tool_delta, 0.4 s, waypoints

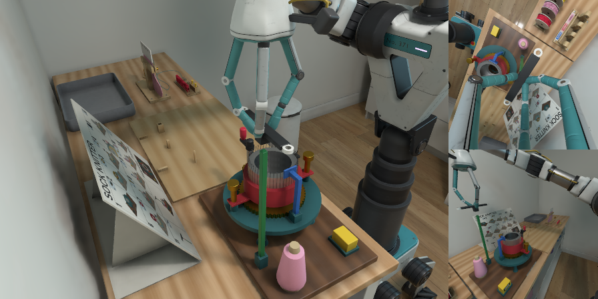R 42 286 448, 0 100 0, -89 0 -46, 12, tips 0 -18 198, 5 8 196, -5 8 196. Base. Camera 648, -3 58 81, 100 5 0

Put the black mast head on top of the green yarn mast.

R500500507500500500488t500521493i486485492m515486492 B500500500
